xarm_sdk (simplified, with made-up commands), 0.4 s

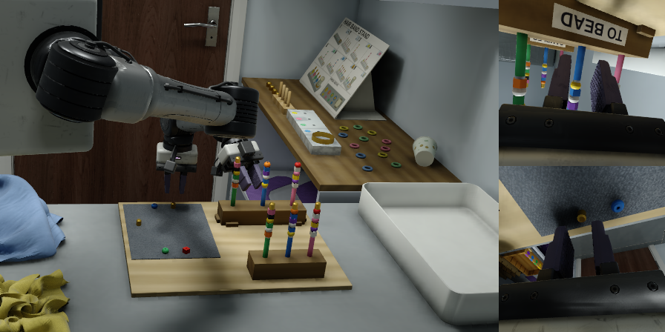R 372 214 74, 0 0 -100, -96 29 0, 24. L 556 168 89, 13 -80 -59, 99 17 -1, 26. Base. Camera -179 -1295 831, 41 82 -39, 91 -40 11
right.set_servo_cartesian([371.8, 214.1, 73.6, -179.8, 0.1, -106.8])
right.set_gripper_position(217)
left.set_servo_cartesian([556.0, 168.5, 89.3, -179.4, 54.2, 100.1])
left.set_gripper_position(231)
base.move(0.0, 0.0, 0.0)

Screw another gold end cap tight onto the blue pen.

right.set_servo_cartesian([372.0, 213.4, 43.7, -179.8, 0.1, -106.9])
right.set_gripper_position(190)
left.set_servo_cartesian([561.6, 138.2, 80.6, -179.4, 54.2, 100.1])
left.set_gripper_position(204)
base.move(0.0, -0.1, 0.0)
